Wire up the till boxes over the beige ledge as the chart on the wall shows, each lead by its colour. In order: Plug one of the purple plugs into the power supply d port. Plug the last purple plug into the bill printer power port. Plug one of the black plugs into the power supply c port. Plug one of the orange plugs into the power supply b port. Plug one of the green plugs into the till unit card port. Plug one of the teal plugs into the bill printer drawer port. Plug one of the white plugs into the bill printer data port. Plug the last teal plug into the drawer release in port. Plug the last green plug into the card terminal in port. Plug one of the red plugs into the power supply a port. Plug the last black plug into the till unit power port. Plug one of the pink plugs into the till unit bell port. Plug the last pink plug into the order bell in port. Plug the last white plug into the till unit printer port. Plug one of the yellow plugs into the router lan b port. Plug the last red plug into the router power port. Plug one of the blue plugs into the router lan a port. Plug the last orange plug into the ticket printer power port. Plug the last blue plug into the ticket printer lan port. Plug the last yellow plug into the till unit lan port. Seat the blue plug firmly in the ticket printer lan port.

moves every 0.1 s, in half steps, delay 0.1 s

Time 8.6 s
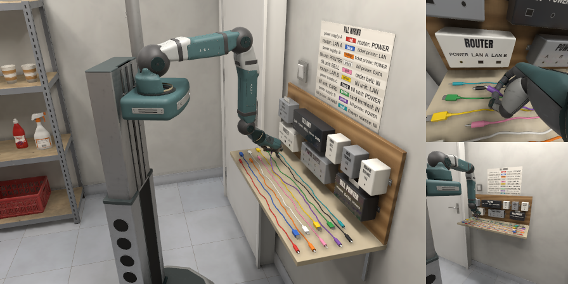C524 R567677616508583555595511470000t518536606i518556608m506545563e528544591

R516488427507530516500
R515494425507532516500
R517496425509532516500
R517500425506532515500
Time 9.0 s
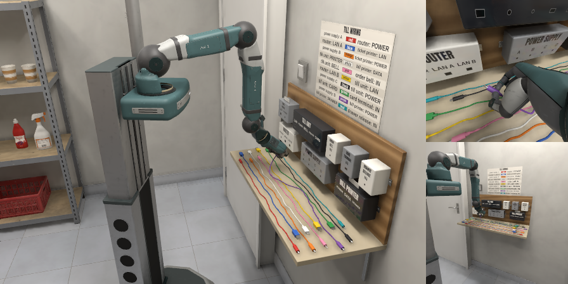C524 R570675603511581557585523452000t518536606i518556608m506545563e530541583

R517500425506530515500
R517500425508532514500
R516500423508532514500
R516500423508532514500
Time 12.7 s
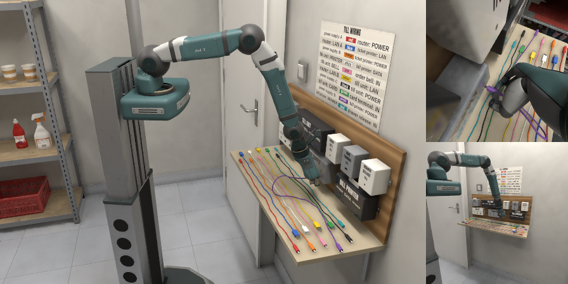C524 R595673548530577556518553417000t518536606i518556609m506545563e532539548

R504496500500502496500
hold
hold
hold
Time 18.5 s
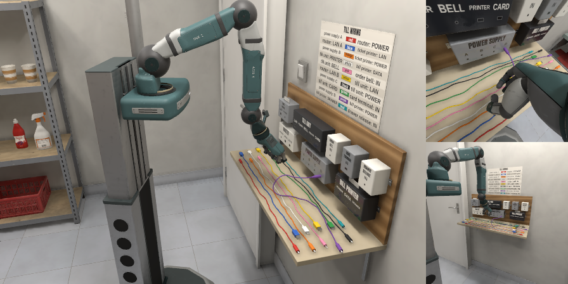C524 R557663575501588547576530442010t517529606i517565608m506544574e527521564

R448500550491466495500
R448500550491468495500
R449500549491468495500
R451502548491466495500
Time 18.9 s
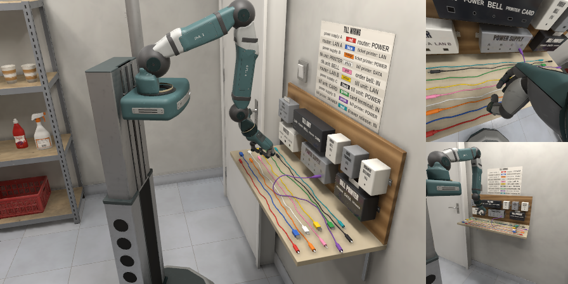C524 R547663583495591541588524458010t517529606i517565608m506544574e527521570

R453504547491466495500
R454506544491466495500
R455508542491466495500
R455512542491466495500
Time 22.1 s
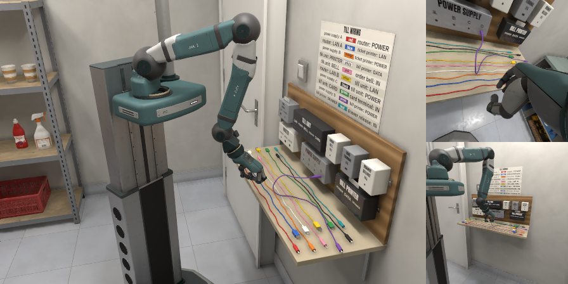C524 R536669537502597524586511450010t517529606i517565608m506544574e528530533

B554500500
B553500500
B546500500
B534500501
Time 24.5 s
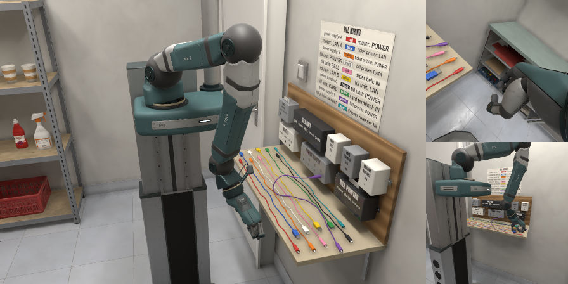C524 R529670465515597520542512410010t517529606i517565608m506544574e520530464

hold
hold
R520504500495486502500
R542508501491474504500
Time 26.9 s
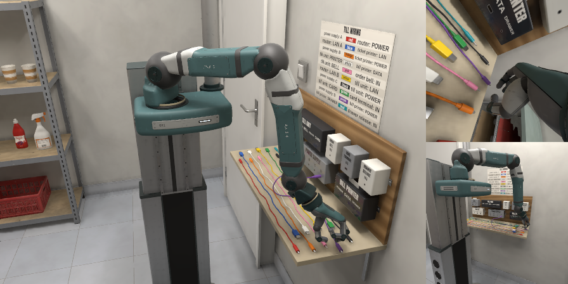C524 R592682464502593463600499503010t517529606i517565608m506544574e541547488

R535506504490486502500
R512502501496494500500
hold
R498498501
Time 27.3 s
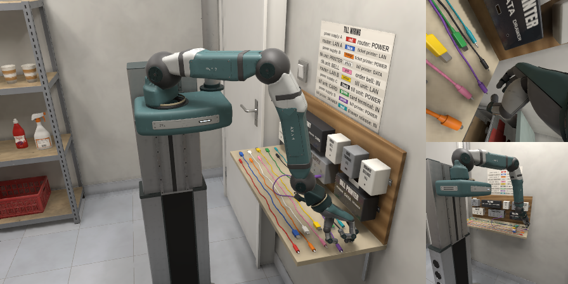C524 R597683464504591459599500510010t517529606i517565608m506544574e542549490

R500500504
R502512514502500499500
R504526524504500500500
R503530523
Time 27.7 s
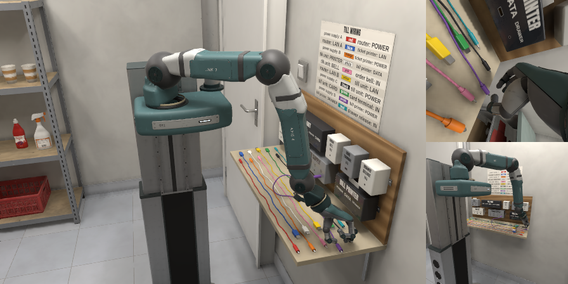C524 R597685466504591460599500510010t517529606i517565608m506544574e542550490

R501530513502500499500
R500526504
R499520503
R501510502
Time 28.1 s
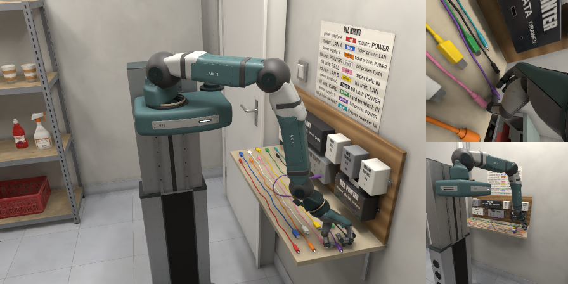C524 R597691469504592461599500510010t517529606i517565608m506544574e543556492

hold
hold
hold
Ri500498500
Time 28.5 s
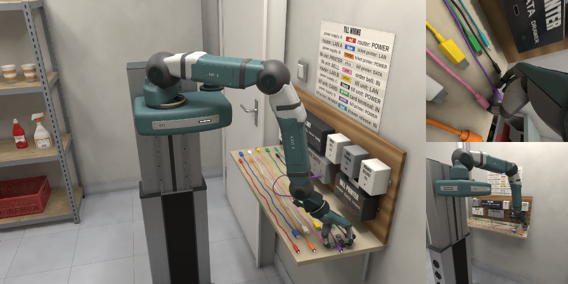C524 R597692469505592461599499511010t517529606i517565608m506544574e543557492

Rt501504500i501495500
Ri501495500
Rt501504500i501495500
Rt500503500i500495500
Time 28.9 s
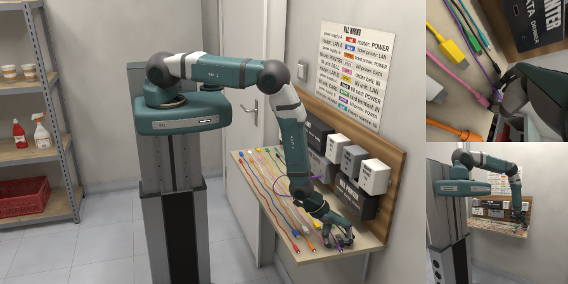C524 R597692469505592461599500511004t518533606i518560608m506544574e543557492

Ri500495500
Rt500498500i500499500
Rt500500499i500499499m500500499
Rm500500497
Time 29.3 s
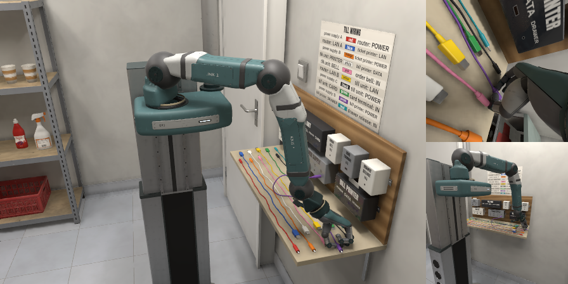C524 R597692469505592461599499511003t517533606i518557608m506544574e543557492

Rt501502499i501498499
Ri500498499m500500497
Rm500500497
Rt500501500
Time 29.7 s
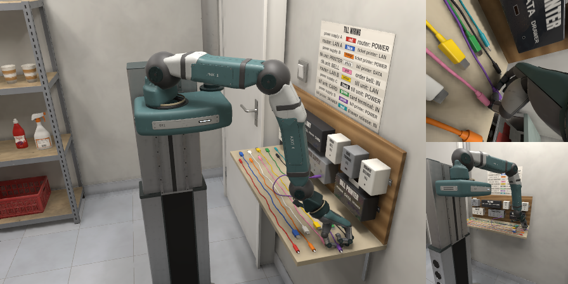C524 R597692469505592461599500511002t518534606i519557608m507544570e543557492

R500500500496496500500
R499500498488488499500
R499502498487488499500
hold
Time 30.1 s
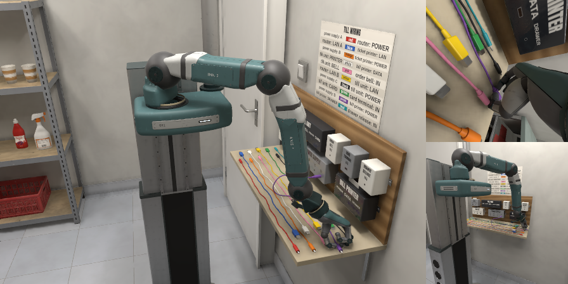C524 R597692469507590457599500516001t518534606i518557608m507544569e543558492

hold
R500500500500500500500
Rt500502499i501497499
Rt500505497i501494497
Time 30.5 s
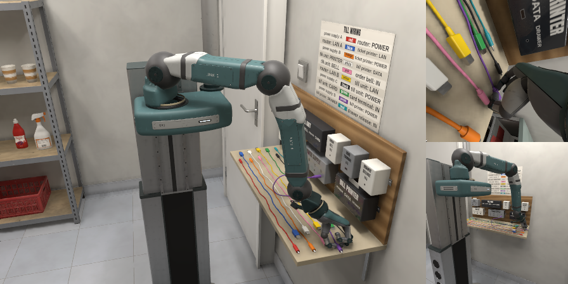C524 R597692469508589456599500517001t518534606i518557608m507544569e543558492

Rt500507497i501493497m500500497
Rt500506497
Ri501492497m500500497
R500486500t501507497m500500497
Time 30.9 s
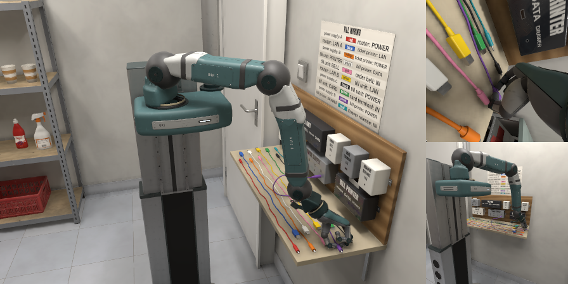C524 R597692469508589456599500517001t518534606i518557608m507544566e543558492

R500466500i502492496m500501498
R500438504497496503500m500501498
R500416511494490507500
R499410518491484510500t501508496i501492495
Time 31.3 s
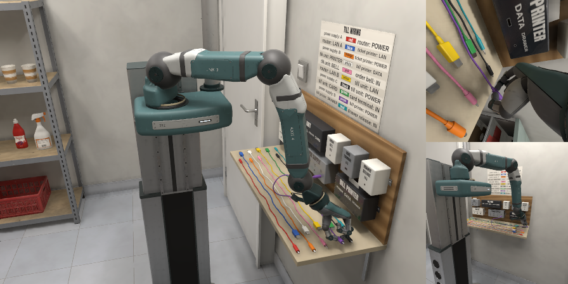C524 R597682469508589455598502519001t518534606i520556608m507545563e543551493

R499414522489478514500t501510495i501491494
R497434528488474516500t501512494i501489493
R496458530487472519500t501513493i502488492
R497476532487470519500
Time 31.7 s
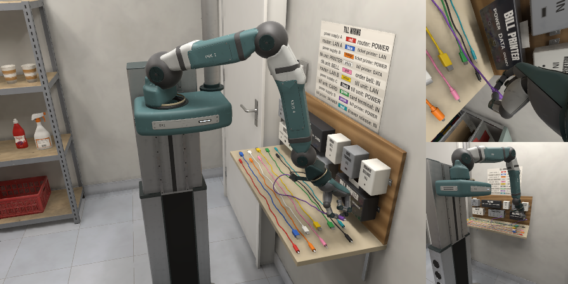C524 R597665475507585447591516538000t517535606i521556608m507545563e541531498

R499484531486470517500t501508496i499491494m500500499
R497490532488470516500t502505497i501493496
R497494532488470516500
R497498532488468516500
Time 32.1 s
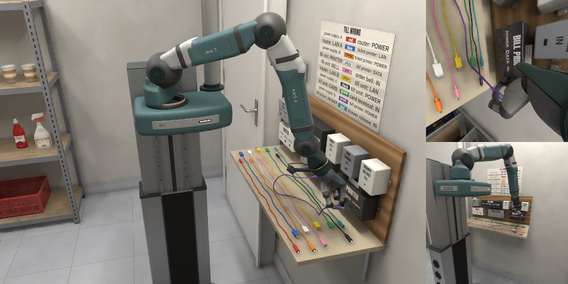C524 R596663481509581442580529553001t518535606i519556608m507545562e541527502

R497498532488468516500
R497498532489468516500
R495500533489468516500
R495500533489468516500
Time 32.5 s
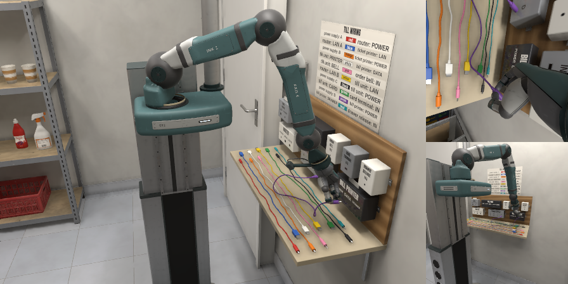C524 R595662489515576437558545568001t518535606i519556608m507545562e541526507

R495500533489468516500
R497500532490466513500
R497502532490466513500
R495502533490468513500
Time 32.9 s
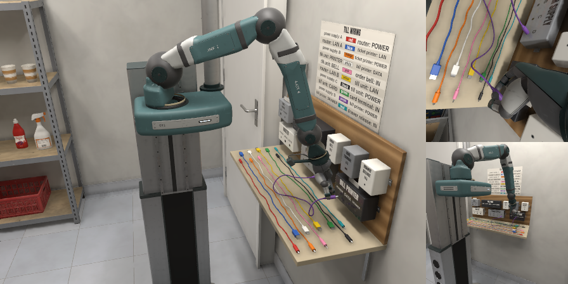C524 R595662495523573436537554575001t518535606i519556608m507545562e542525511

R495504533491466515500
R495504533491466515500
R495506533492466512500
R494512531492466512500
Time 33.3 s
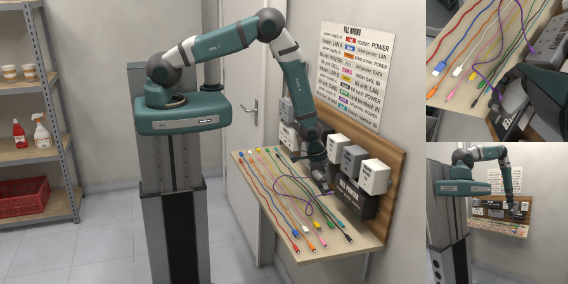C524 R594663502532572438511562578001t518535606i519556608m507545562e542525515

R494518531492466512500
R501532532494468511500
R508548534494468511500
R523540527497476508500t500506497i502493495m500500501
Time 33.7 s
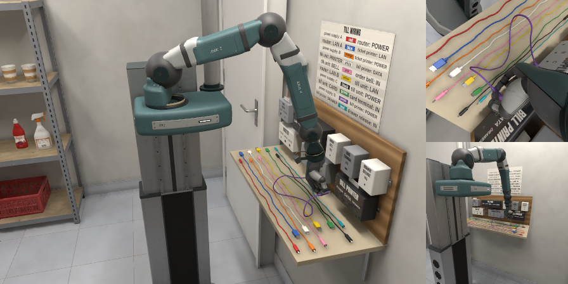C524 R594668509540572443487566574001t518535606i519556608m507545562e544529519

R537518519499488503500t500508496i502491494
R528504509t500510495i502490493
R511500504
R503500501500500500500t501508497i502491495
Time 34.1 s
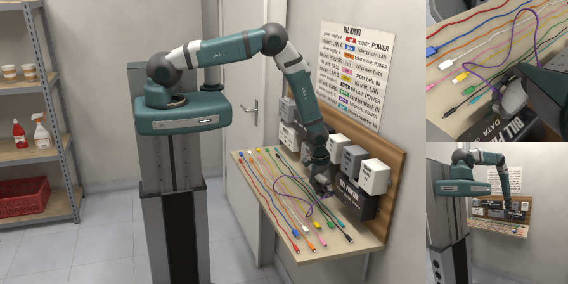C524 R600673512543572446479567572000t518535606i519556608m507545563e546536522

Rt500506498i501493496
Ri501493496
R498498501
hold
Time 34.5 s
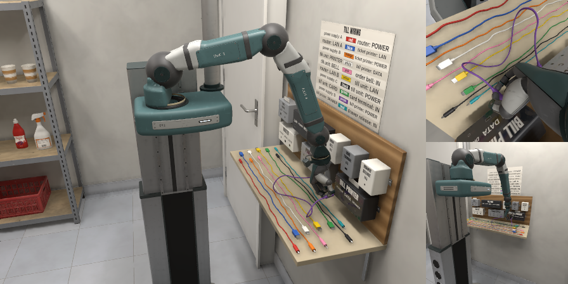C524 R600673512543572446479567571001t517535606i519556608m507545563e546537522

R502500499501502502500
R509502500502512505500
R514504502504518505500
R514502502502512504500
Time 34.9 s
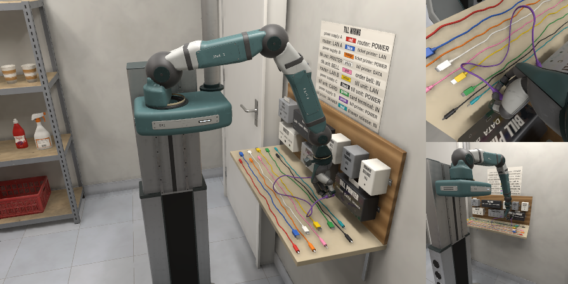C524 R601673512538574444481565573001t517535606i519556608m507545563e547537522

R510500502501504502500
R507500501
R507500501
hold
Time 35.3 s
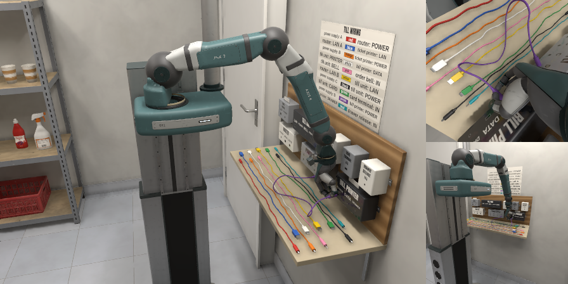C524 R604673513536575444483564575001t517535606i519556608m507545563e547540522

R504498500
R503496503500498496500
R502496504499494492500t501507497i502492495
R502496504499492492500t501509496i502490494
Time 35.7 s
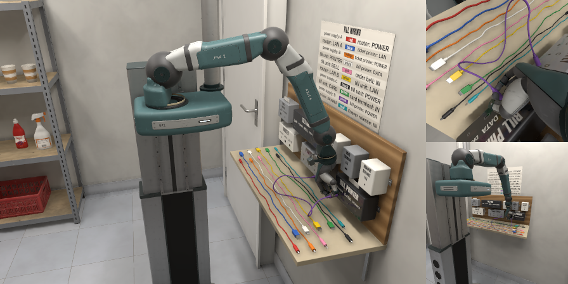C524 R604673513538574444483565574001t517534606i519556608m507545563e547539522

R501496502499494492500t501511495i502489493
R501498502t501512494i502488492
Rt502514492i503486490
Rt502515492i503485490
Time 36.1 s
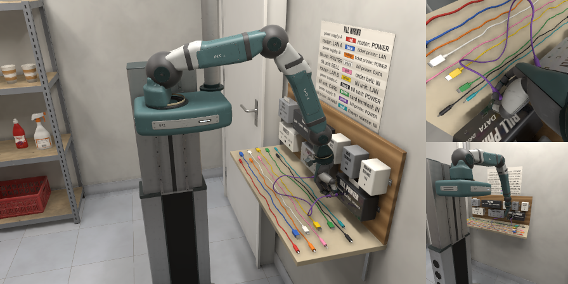C524 R604672513543572445484566573001t518534606i519556608m507545563e547538523

hold
hold
hold
R503500501t501517490i503483487
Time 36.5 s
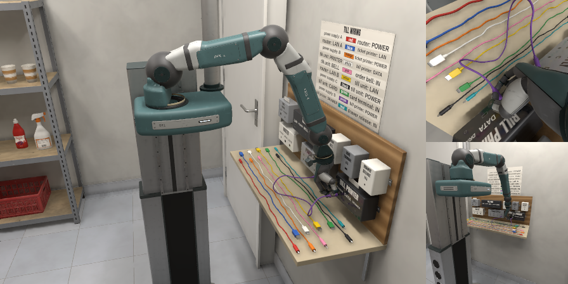C524 R604672513543572445484566573001t518535606i519556608m507545563e547538523

R504500500t502520488i504481485
R507498501
R509498500t502521487i504479484
R512498501
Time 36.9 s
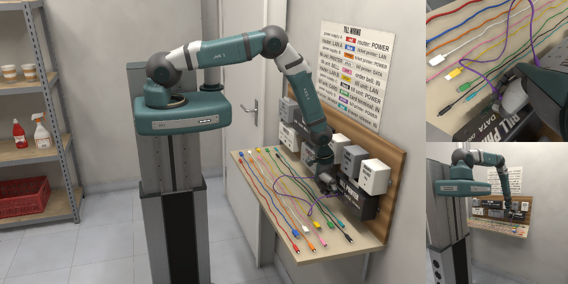C524 R605673513543572445483566573001t518535606i519556608m507545563e547538523

R514498502
R514498502
R517498503
R517496503
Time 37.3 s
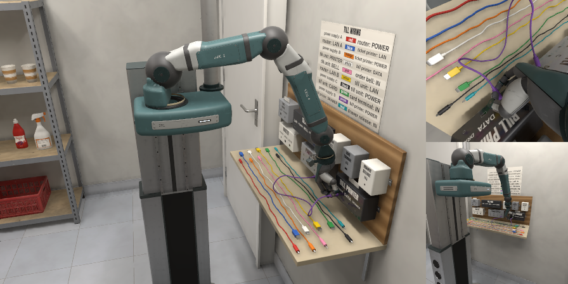C524 R605673514542572445483566573000t519535606i519556608m507545563e547539523

R519496503
R521496502
R519496503
R519496504
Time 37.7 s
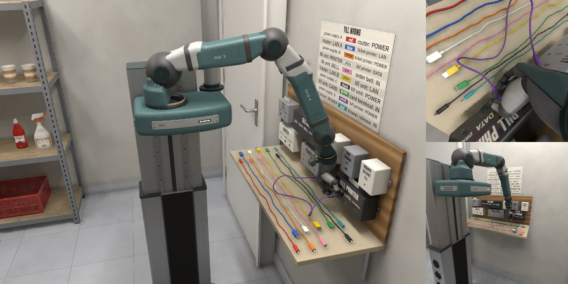C524 R607673514542572445483566573000t520535606i519556608m507545563e547540523

R521496504
hold
R521496504
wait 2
R514496502
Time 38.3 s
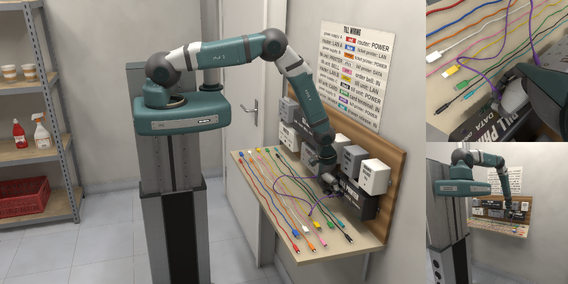C524 R607673514542572445483566573000t521535606i519555608m507545563e547540523

R507498501
R500498500500500500500
R495500498
R495500498
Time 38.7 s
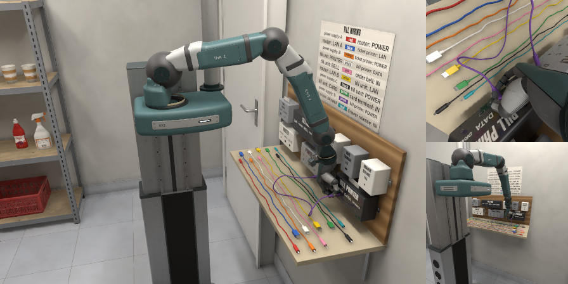C524 R607673514543572445483566573000t520535606i519555608m507545563e547540523

hold
R497500497
hold
Rt502519488i504481487
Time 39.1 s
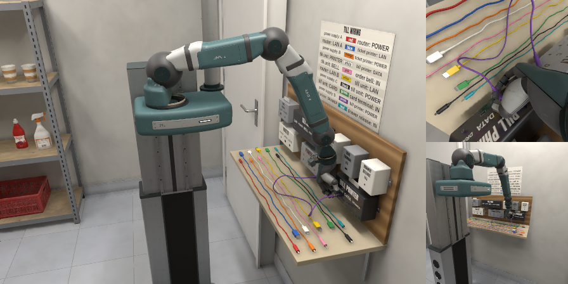C524 R606673513543572445483566573000t519535606i519555608m507545563e547540523

hold
Rt501510495i502490494
Rt500499500i501500500
Rt500497500i500502500
Rt500496500i499504499
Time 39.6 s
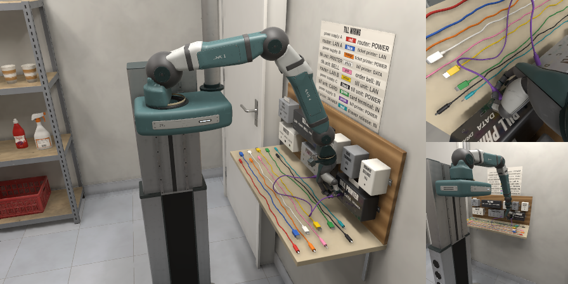C524 R606673513542572445483566573001t519535606i520556609m507545563e547539523

Rt499489500i498513499m500499503
Rt498489501i497514499m500499507
R499498503t498494501i498509500m500498507
Rt499499500i499502500m500500506
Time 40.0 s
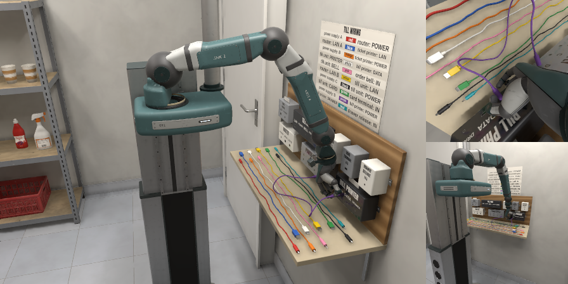C524 R606673513542572445483566573016t518525607i518568608m507544566e547540523

Rm500500505
hold
R491492504500502500500t500501500
R475480509
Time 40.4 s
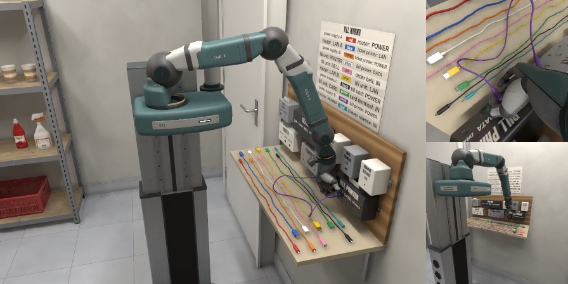C524 R606673514542572445483566573018t517524607i517570608m507543573e547539523

R468468506503510497500
R467462495506524493500
R470464487508534492500
R475468483509536491500
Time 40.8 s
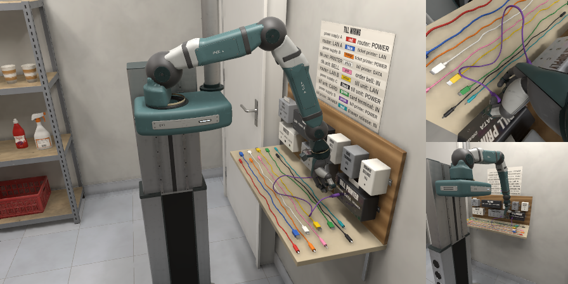C524 R600667514539572443491565576017t517524607i517570608m507543574e545531523

R478472481509534491500
R478472481509534491500
R481474482509534491500
R483474481509534491500
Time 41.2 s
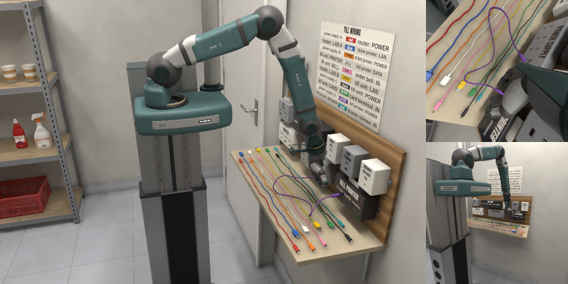C524 R594661510529574439516559579017t517524607i517570608m507543574e542523521

R485478480511534491500
R487480482511534491500
R487480482511534491500
R487484482511532491500
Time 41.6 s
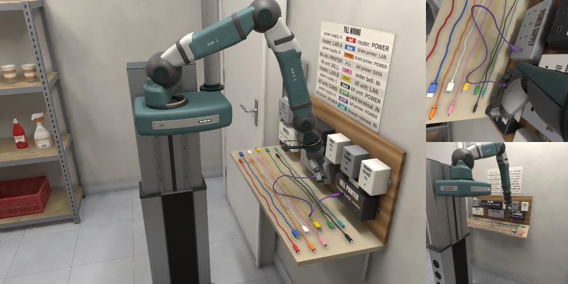C524 R591656507518577439540551576017t517524607i517570608m507543574e539518518

R490486483511532491500
R491488484511532491500
R493488484513532490500
R495490485513532490500
